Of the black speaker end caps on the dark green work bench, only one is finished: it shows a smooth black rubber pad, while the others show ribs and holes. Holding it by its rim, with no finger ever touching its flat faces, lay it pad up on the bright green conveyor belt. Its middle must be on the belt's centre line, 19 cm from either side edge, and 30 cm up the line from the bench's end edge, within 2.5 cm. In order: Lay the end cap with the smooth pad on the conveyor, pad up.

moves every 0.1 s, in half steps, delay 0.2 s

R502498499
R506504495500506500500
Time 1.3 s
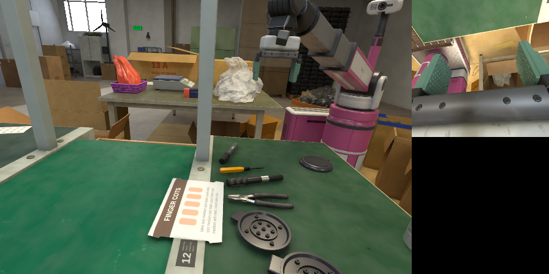C522 R549522412499600500400500505094e567480428

R513512490500514500500
R518522483500522500500
R525530477500530500500
R527534474500534500500
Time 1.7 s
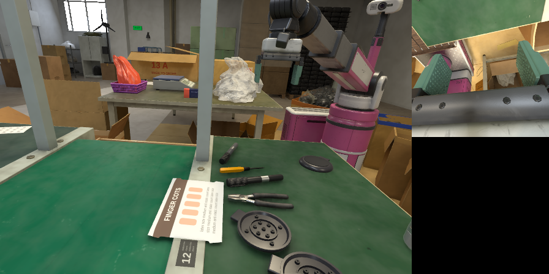C522 R551524411500600500401500512094e568481427

R527534474500536500500
R529534473500536500500
R529536473500536500500
R527536474500534500500
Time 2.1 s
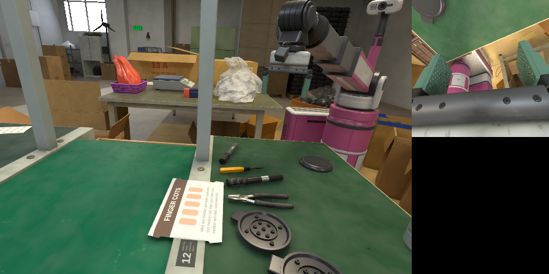C522 R556532405500600500407500537094e573488423

R527534474500534500500
R530534475502536499500
R530534475504536498500
R528534476505534496500
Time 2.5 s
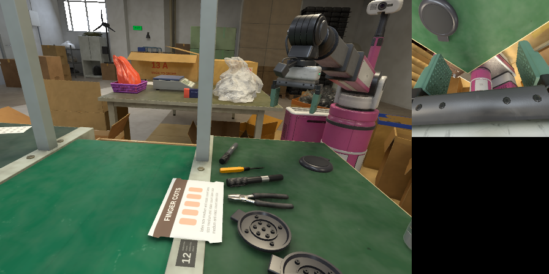C522 R562540400500600500420500560094e579495418

R527534476507532492500
R529532477508532489500
R529530477509532487500
R527530478508532485500
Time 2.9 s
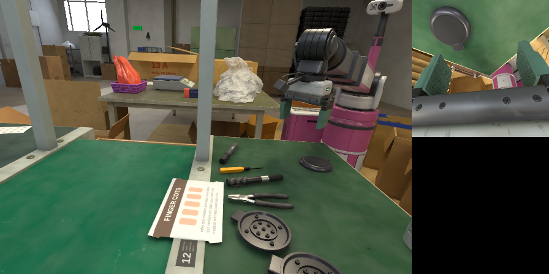C522 R568548395504600504438499578094e582502412

R527530476508532485500
R529530477508532483500
R528532476506532484500
R527528476504530489500
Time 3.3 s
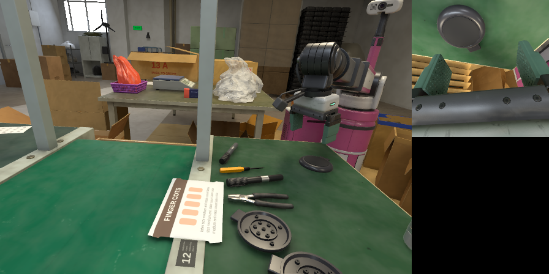C522 R575556389519598508462500592094e582511404

R525526477501526493500
R521522484500522496500
R515514489501516497500
R507506492500508500500
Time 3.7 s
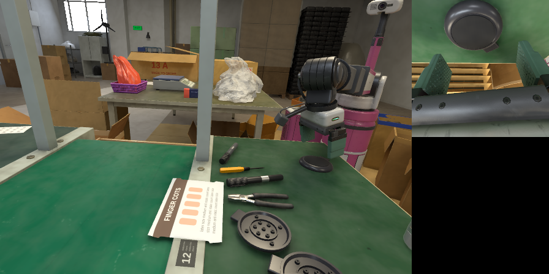C522 R580562385526596506479500598094e583516402

hold
hold
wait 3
R500496500
hold
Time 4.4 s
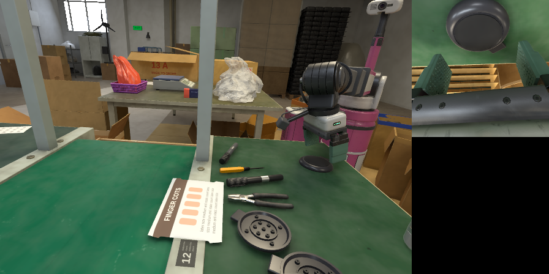C522 R581563384527596504484500599094e584518401

hold
R502500499
R502510499
R503520501
R501526502
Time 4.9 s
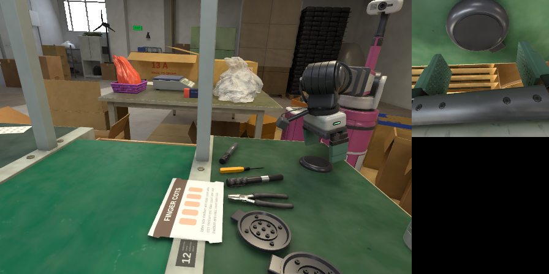C522 R581563384527596504484500599094e584518401

R501528502
R500524500
R502516499500502500500
R502510499
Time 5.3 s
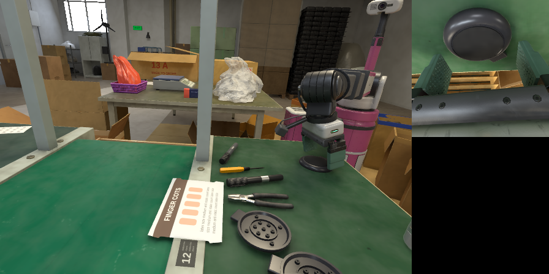C522 R581569384527596504484500599094e584523402

R500506500
hold
hold
R502498499500500500483
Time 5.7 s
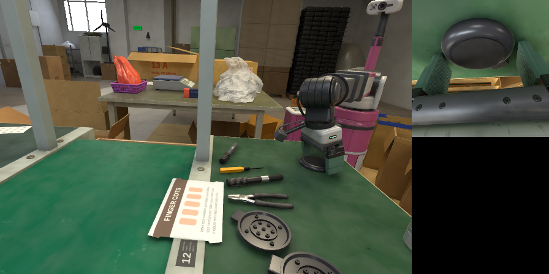C522 R581572384527596504485500599094e584526402

hold
hold
hold
R500496500
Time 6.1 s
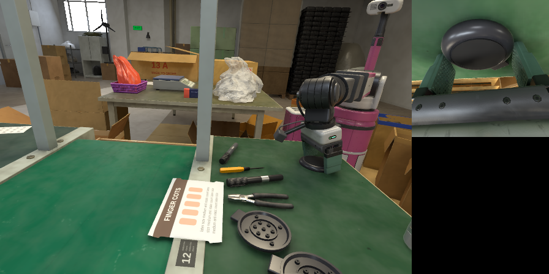C522 R581572384527596504485500599082e584526402

R500482500500500500493
R502466499500500500504
R502454499
R502450499
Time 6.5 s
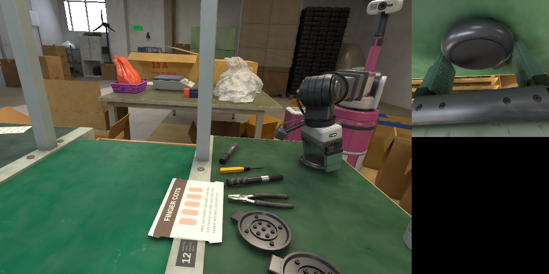C522 R581568384527596504485500599082e584523402

R500466500
hold
hold
hold
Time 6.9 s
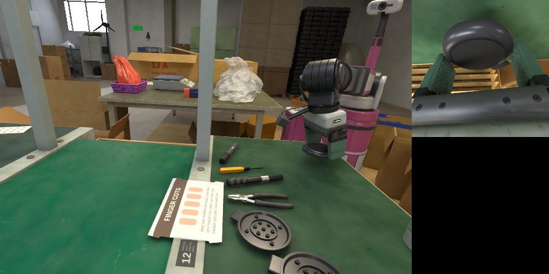C522 R581562384527596504485500599082e584517402

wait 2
R478492510
R454488524
R430486535500506500500
R416484542502510499500
R408488548502514499500
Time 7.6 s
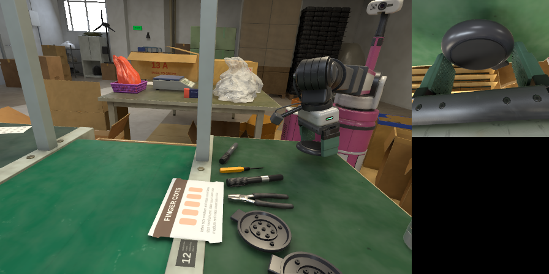C522 R576561387527596504485500599082e579516404

R406496549501516502500
R406498549501520502500
R405498547500524500500
R404498545500528500500
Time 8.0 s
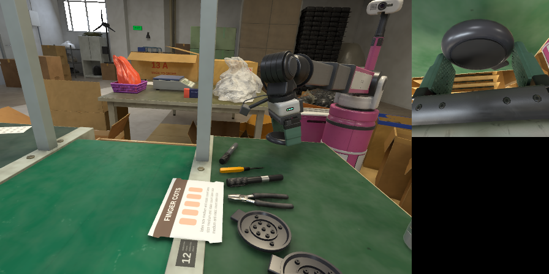C522 R557559397528596501495500600082e561514413

R403498543501530502500
R404498541501532502500
R403498539501532502500
R400498536501534502500
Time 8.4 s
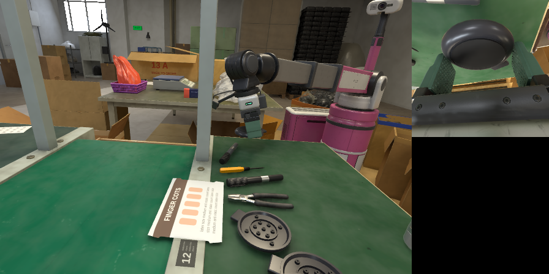C522 R536559407528596496515500599082e542514424

R398498532500534500500
R396496523500534500500
R396496514501534502500
R395496503501534502500
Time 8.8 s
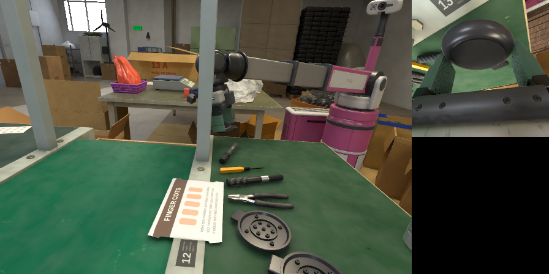C522 R511559415525596488543500590082e517514435

R395498488500532500500
R398498471500530500500
R404496455501528502500
R413496442501526502500
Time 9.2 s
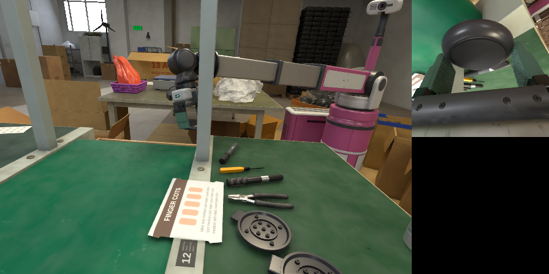C522 R490559415522596483562500579082e501514436

R420498429500524500500
R430498418500520500500
R439496412501516502500
R443496407501510502500
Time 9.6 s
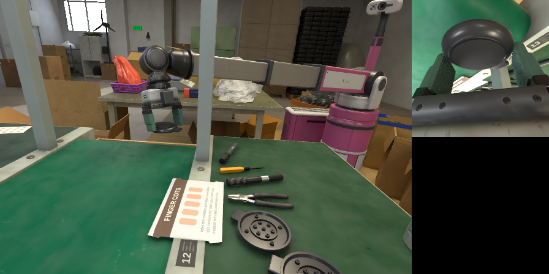C522 R468559401518596479577499564082e480514422

R449498405498506501500
R454500402498504501500
R459502404
R465510411
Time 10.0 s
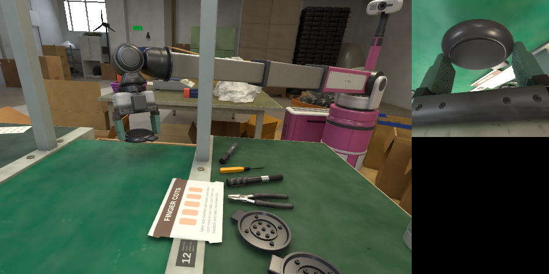C522 R458559383516596478581500558082e471514407

R471520421
R479530437
R485536454
R493536470
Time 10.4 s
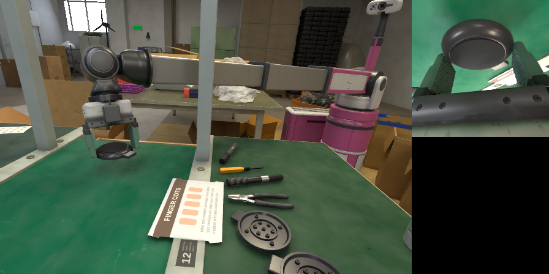C522 R450562364516596478582500557082e462516389

R497534484
R500526491
R501516497
R502506499
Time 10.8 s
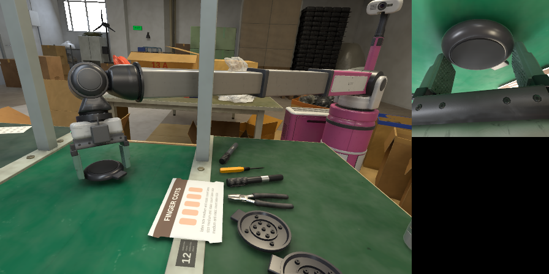C522 R447570357516596477582500557082e460524382

hold
hold
R500498500500500500510
R500496500500500500512
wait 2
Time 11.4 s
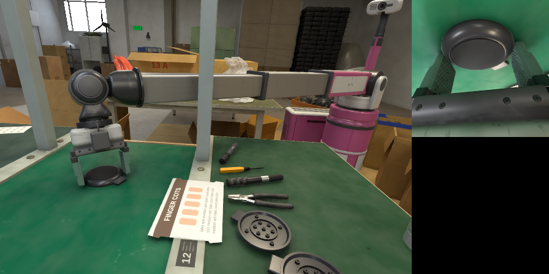C522 R447572356516596477582500557082e460526382

hold
R503492501
R501478502
R499460503
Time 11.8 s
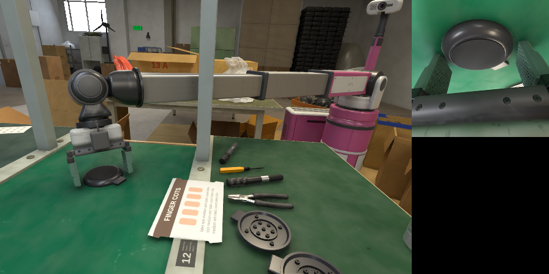C522 R447572356516596477582500557094e460526382

R495436509
R490420516
R487410519
R487412519
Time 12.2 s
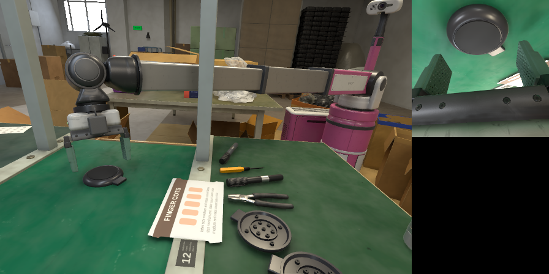C522 R446562358516596477582500557094e459519383

R492432515
R495454509
R498478505
hold
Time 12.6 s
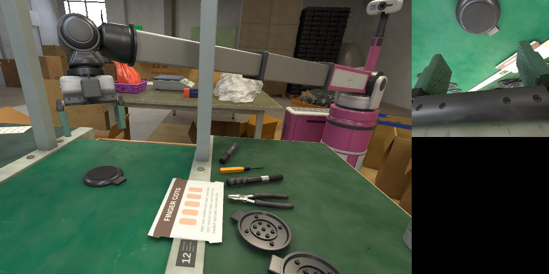C522 R443547361516596477582500558094e457503387

hold
hold
hold
hold
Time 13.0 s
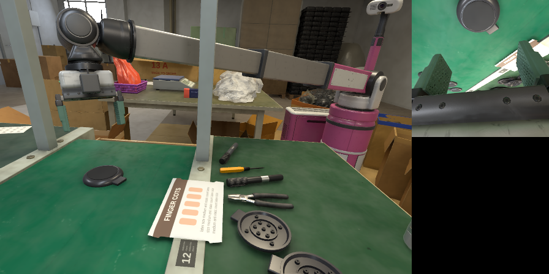C522 R443545362516596477582500557094e456501387

hold
hold
hold
hold
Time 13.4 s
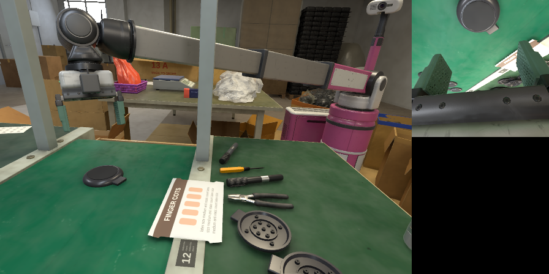C522 R443545362516596477582500557094e456501387

hold
hold
hold
hold
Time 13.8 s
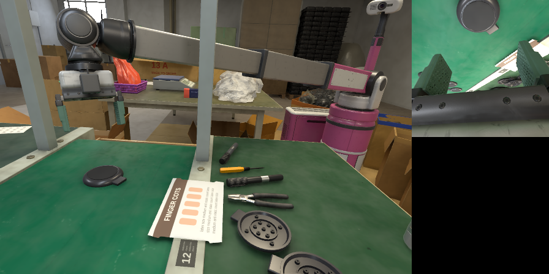C522 R443545362516596477582500557094e456501387

done
